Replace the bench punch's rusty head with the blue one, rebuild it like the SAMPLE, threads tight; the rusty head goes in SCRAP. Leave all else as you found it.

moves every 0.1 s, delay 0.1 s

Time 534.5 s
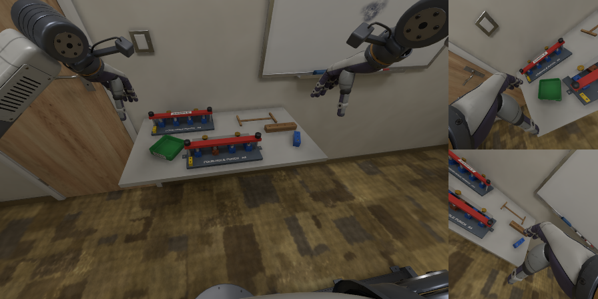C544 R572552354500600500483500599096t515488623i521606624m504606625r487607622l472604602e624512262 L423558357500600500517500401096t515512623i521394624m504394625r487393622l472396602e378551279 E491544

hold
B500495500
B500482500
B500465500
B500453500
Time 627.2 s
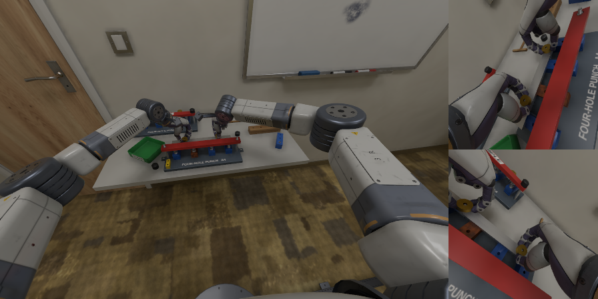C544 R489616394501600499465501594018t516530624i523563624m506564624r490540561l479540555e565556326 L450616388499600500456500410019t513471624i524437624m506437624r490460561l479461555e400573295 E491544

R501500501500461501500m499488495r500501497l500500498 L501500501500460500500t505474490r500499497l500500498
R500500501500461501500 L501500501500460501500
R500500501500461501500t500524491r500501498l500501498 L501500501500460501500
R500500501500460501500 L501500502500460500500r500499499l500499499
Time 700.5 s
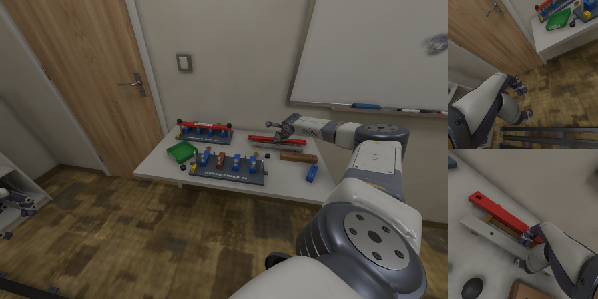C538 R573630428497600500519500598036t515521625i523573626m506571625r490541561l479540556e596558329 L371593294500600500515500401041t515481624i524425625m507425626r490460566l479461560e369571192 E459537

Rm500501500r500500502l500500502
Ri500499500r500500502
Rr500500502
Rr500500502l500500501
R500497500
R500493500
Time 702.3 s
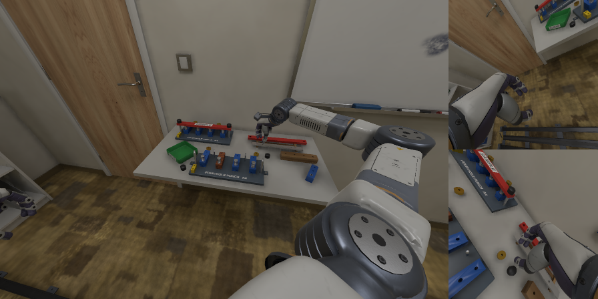C538 R542609411499600499469501595031t515524624i523570625m506570626r490540566l479539560e601558324 L371593294500600500515500401041t515481624i524425625m507425626r490460566l479461560e369571192 E459537

R443501470500474500500
R442501470500474500500
R443500471500474500500
R444500471500474500500e480494518 Le500501500
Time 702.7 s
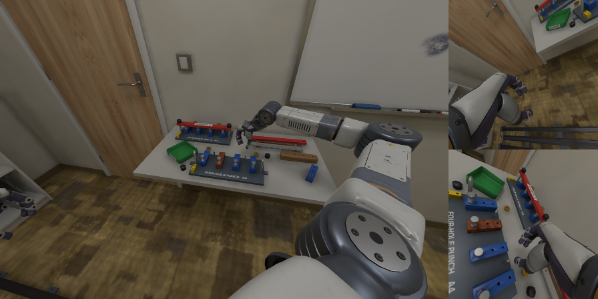C538 R518609399500600500437500578031t515524624i523570625m506570626r490540566l479539560e597557328 L371593294500600500515500401041t515481624i524425625m507425626r490460566l479461560e369571192 E459537

R447503472500476500500
R453505476500479500500
R466509482500484500500
R479507489500490501500
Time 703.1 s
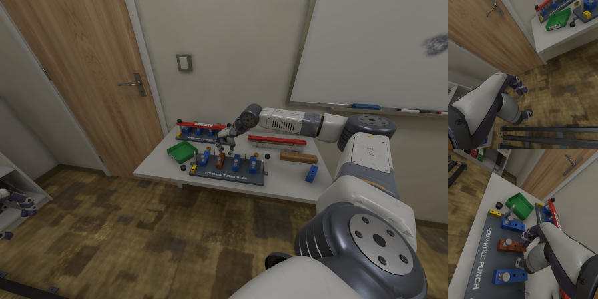C538 R497611387501600500414501552031t515524624i523570625m506570626r490540566l479539560e589555335 L371593294500600500515500401041t515481624i524425625m507425626r490460566l479461560e369571192 E459537

R491504495
hold
hold
hold
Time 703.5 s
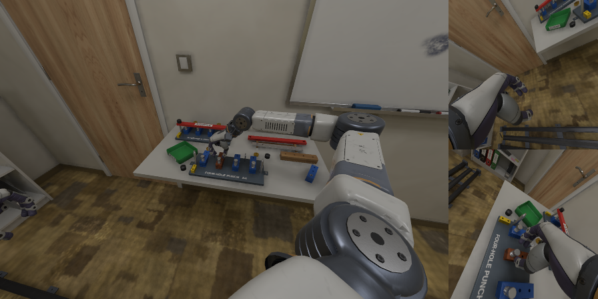C538 R491612384500600500410500544031t515524624i523570625m506570626r490540566l479539560e585555337 L371593294500600500515500401041t515481624i524425625m507425626r490460566l479461560e369571192 E459537

R500505500
R501510500
R501516499
R501518500
R500516500
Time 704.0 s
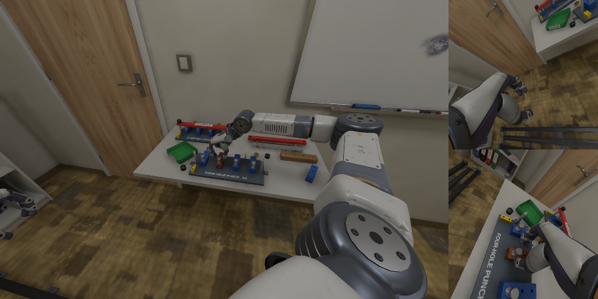C538 R491616384500600500410500544031t515524624i523570625m506570626r490540566l479539560e585556337 L371593294500600500515500401041t515481624i524425625m507425626r490460566l479461560e369571192 E459537

R500511500
hold
hold
hold
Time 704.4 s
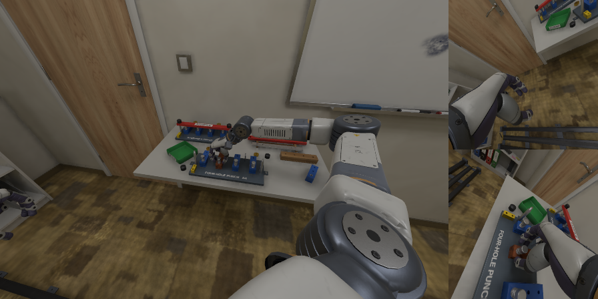C538 R491621384500600500410500544031t515524624i523570625m506570626r490540566l479539560e585557338 L371593294500600500515500401041t515481624i524425625m507425626r490460566l479461560e369571192 E459537

Rt500511500i500489500m500487500
hold
Rt500511500i500489500m500492499
Rt500503500m500496499
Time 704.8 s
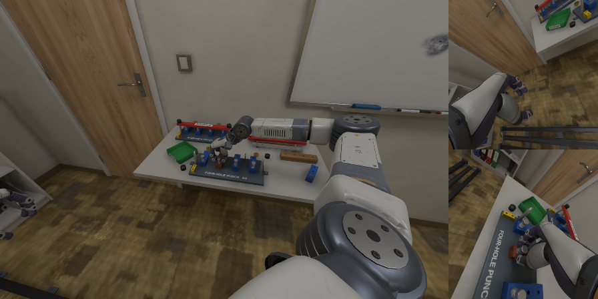C538 R491621384500600500410500544012t515533624i524560626m506559626r490540566l479539560e585557338 L371593294500600500515500401041t515481624i524425625m507425626r490460566l479461560e369571192 E459537

Rt500500499i500499499l500500499
Rt500505498i499498498m500495498r500500498l500500498
Rt501510497i499497498m500495498r500500497l501500497
Rt501511497i499496499r500500497
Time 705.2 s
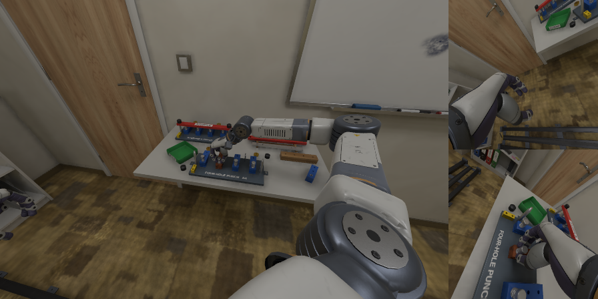C538 R491621384500600500410500544010t515533624i523559625m506557625r490540565l478539559e585557338 L371593294500600500515500401041t515481624i524425625m507425626r490460566l479461560e369571192 E459537

Rm500495498r500500497l501501497
Ri499495499r500500497
Rr500500497l501500498
Rm499494498r500500497l500500498
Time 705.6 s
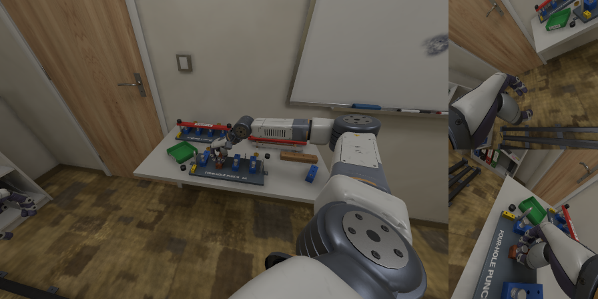C538 R491621384500600500410500544009t516534624i523559625m507557625r490540561l479540555e585557338 L371593294500600500515500401041t515481624i524425625m507425626r490460566l479461560e369571192 E459537

hold
R500498500r500501497l500500498
R500494500
R500489500m500495498l500501498
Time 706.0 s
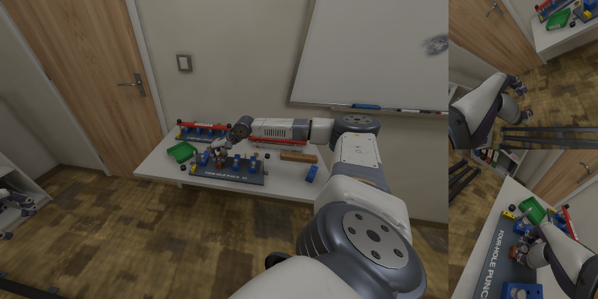C538 R491620384500600500410500544009t516534624i523559625m506557625r490541558l479540553e585557338 L371593294500600500515500401041t515481624i524425625m507425626r490460566l479461560e369571192 E459537

R500485500r499501498
R499484500
R500486500
R500491500t500510497r500502499l500501499
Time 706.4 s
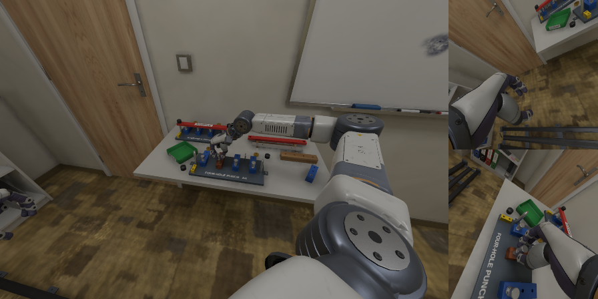C538 R491615384500600500410500544009t516534624i523559625m506557626r490542556l478541551e586556337 L371593294500600500515500401041t515481624i524425625m507425626r490460566l479461560e369571192 E459537

R500496500
hold
Rt500508497m500496498
Rt500506498i500496498m500497498
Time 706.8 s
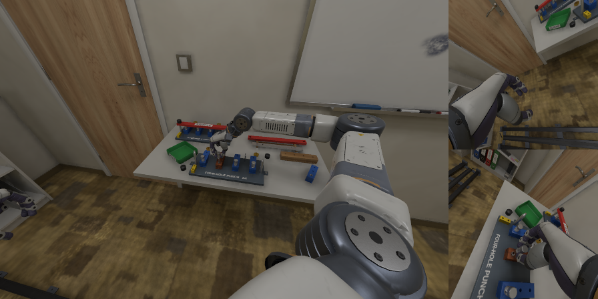C538 R491613384500600500410500544009t515534624i523559625m506557626r490543555l478542550e586556337 L371593294500600500515500401041t515481624i524425625m507425626r490460566l479461560e369571192 E459537

R503496499l500500501
R507489499i500497499m500497499r500500501
R515478498
R526468496500501500500
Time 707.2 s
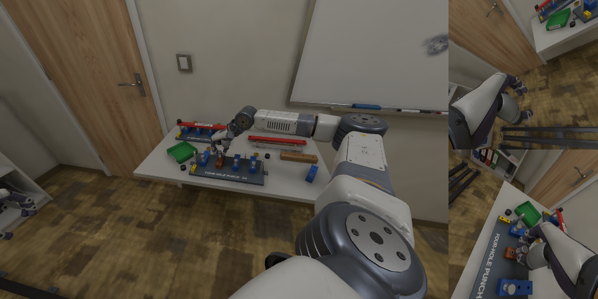C538 R493610384500600500410500544009t515534624i524558625m506557625r490543556l478542551e587556336 L371593294500600500515500401041t515481624i524425625m507425626r490460566l479461560e369571192 E459537

R537467493500502500500
R549475491499503500500
R557487491499503500500t501508498i499496499m500496498e534511463
R563495490500503500500t501509498m500495498e535517459 Le500501501
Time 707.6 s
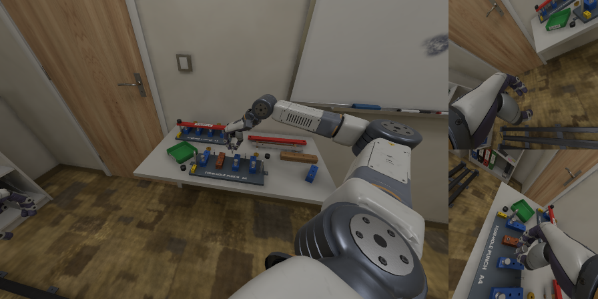C538 R510599381500600500412500547009t515534624i524558625m506557626r490543556l478542551e597556328 L371593294500600500515500401041t515481624i524425625m507425626r490460566l479461560e369571192 E459537

R564498490500503500500t501510497i499495498r500500499e531519457
R563499489499503500500e527518456
R565501489499504499500e523517456
R564501489500504499500t501508498e519515457
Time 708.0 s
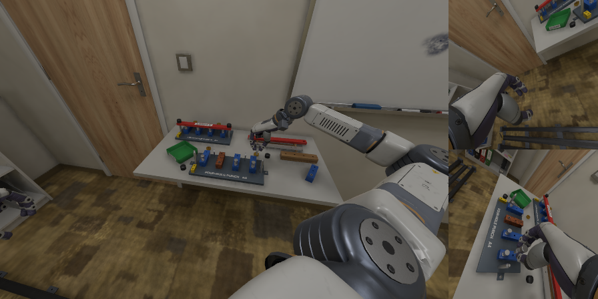C538 R536598377499600500414500551008t515535624i524558625m506557626r490543556l478542551e611563310 L371593294500600500515500401041t515481624i524425625m507425626r490460566l479461560e369571192 E459537

R565500490500503499500e515515460
R565499490500503500500e511515463
R564500490500503500500t501510497
R564502489499504500500
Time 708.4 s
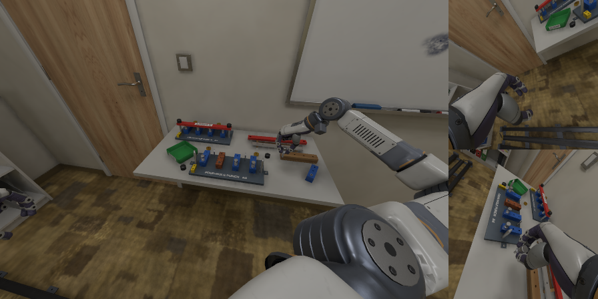C538 R563597373500600500417499555008t515534624i524558625m506556626r490543556l478542551e618570293 L371593294500600500515500401041t515481624i524425625m507425626r490460566l479461560e369571192 E459537

R560508490499503499500t501506498i499497499m500497498
R554518491500503499500
R544529493t501507498i499496499e501511479
R534538495500502500500t501506498e499514485
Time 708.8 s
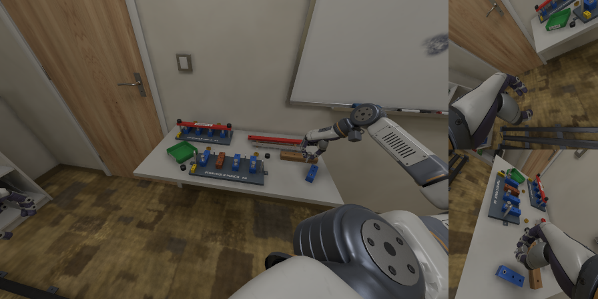C538 R586602369500600500419500559009t516534624i524558625m507557625r490543556l478542551e620573281 L371593294500600500515500401041t515481624i524425625m507425626r490460566l479461560e369571192 E459537

R523536497e498513491
R513526498
R506514499
hold
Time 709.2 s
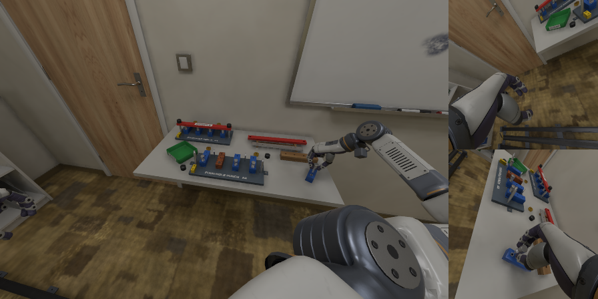C538 R595616368500600500420500560009t516534624i524558625m507557625r490543556l478542551e619578276 L371593294500600500515500401041t515481624i524425625m507425626r490460566l479461560e369571192 E459537

R500501500
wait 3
R500501501
R500503501500500501500m500498500l501500500
R500505501
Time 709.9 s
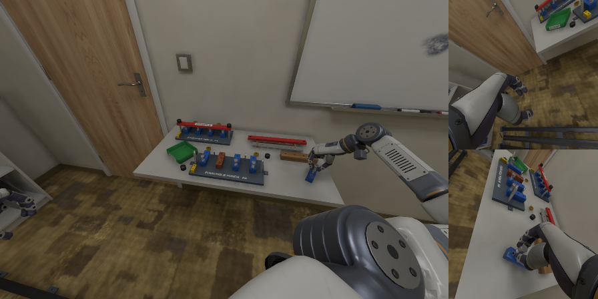C538 R595616368500600500420500560009t516534624i524558625m507557625r490543556l478542551e619578276 L371593294500600500515500401041t515481624i524425625m507425626r490460566l479461560e369571192 E459537

R500507500
R500508500
R500509500
R500508500
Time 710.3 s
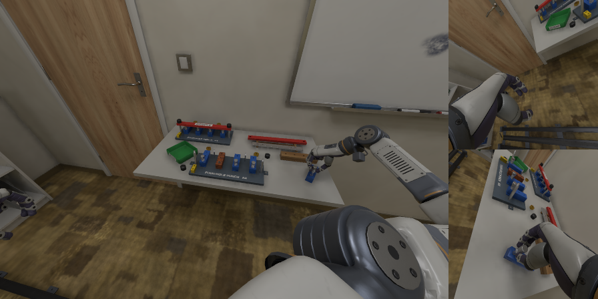C538 R595619368499600500420499560009t516534624i524558625m507557626r490543556l478542551e619579276 L371593294500600500515500401041t515481624i524425625m507425626r490460566l479461560e369571192 E459537

R500508500t500507498m499497498
hold
hold
Rt501508498i498495499m500497499
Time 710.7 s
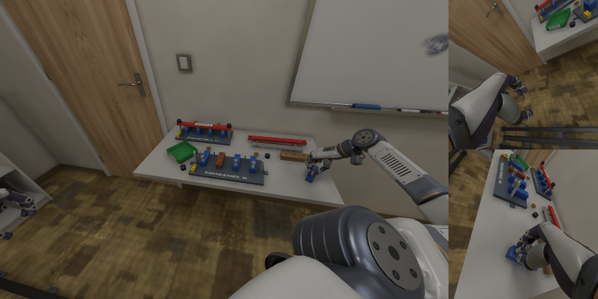C538 R595622368499600500420499560009t515534624i524558625m506557625r490543556l478542551e619580276 L371593294500600500515500401041t515481624i524425625m507425626r490460566l479461560e369571192 E459537

hold
hold
R500498500
R500496500
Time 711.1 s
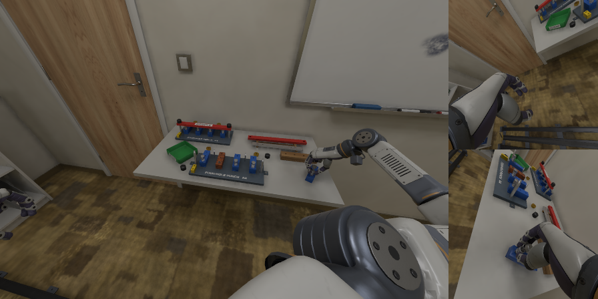C538 R595622368499600500420499560009t515534624i523559626m506557625r490543556l478542551e619580275 L371593294500600500515500401041t515481624i524425625m507425626r490460566l479461560e369571192 E459537

R500494500
R500492500
R500491500
R500490500
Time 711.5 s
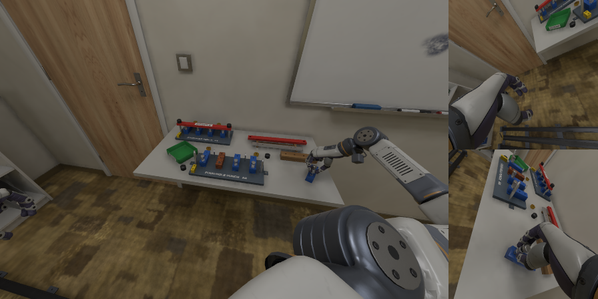C538 R595620368499600500420499560009t515534624i523559626m506557625r490543556l478542551e619579276 L371593294500600500515500401041t515481624i524425625m507425626r490460566l479461560e369571192 E459537

R500492500
R500495500
hold
R500499500
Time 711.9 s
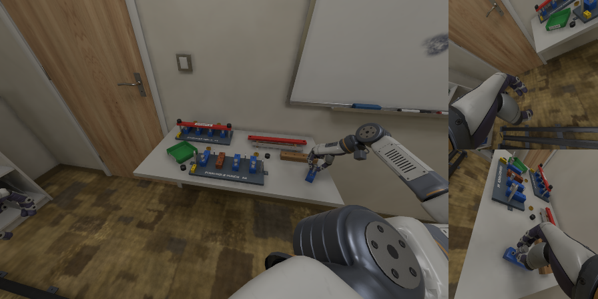C538 R595616368499600500420499560009t515534624i523559626m506557625r490543556l478542551e619578276 L371593294500600500515500401041t515481624i524425625m507425626r490460566l479461560e369571192 E459537

hold
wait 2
R500501499501500502500
R499503498502500503500
R500505498502500503500
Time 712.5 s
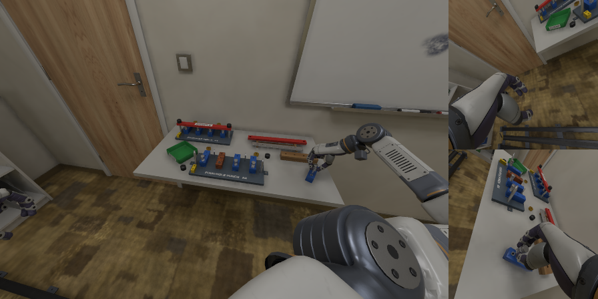C538 R595617368497600501420497560009t515534624i523559626m506557625r490543556l478542551e619578276 L371593294500600500515500401041t515481624i524425625m507425626r490460566l479461560e369571192 E459537

R500506498502500502500
R500508499
R500509499
R500509500
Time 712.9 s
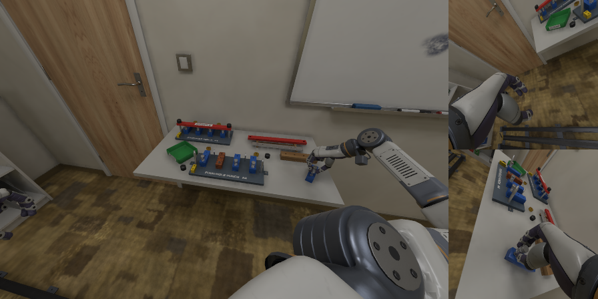C538 R595619367495600503420494560009t515534624i523559626m506557625r490543556l478542551e619581274 L371593294500600500515500401041t515481624i524425625m507425626r490460566l479461560e369571192 E459537

R500508500
hold
hold
hold
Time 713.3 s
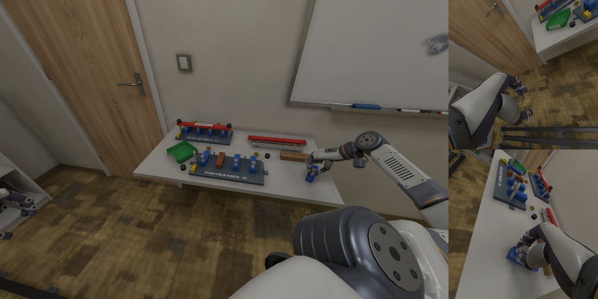C538 R595622367495600503420494560009t515534624i523559626m506557625r490543556l478542551e619581273 L371593294500600500515500401041t515481624i524425625m507425626r490460566l479461560e369571192 E459537

R501502501
R501505502
R501505502
R500504501t500507498i499494497
R501502500
